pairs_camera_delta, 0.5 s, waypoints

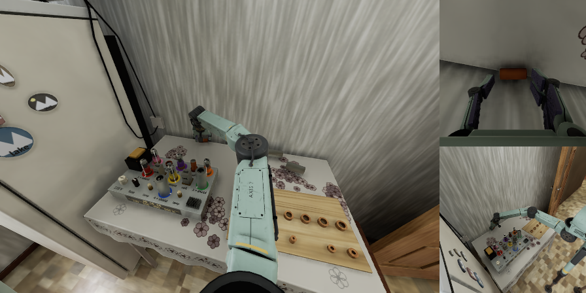R -104 -54 917, -1 38 93, -100 2 -2, 70. Base. Head 20 38. Camera 566, 0 -79 -62

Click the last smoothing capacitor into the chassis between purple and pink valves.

position x=+0 y=+7 z=+17 rotation rx=+0.0 ry=+0.1 rz=+0.0 | base forward=+0 left=+0 turn_left=+0.0
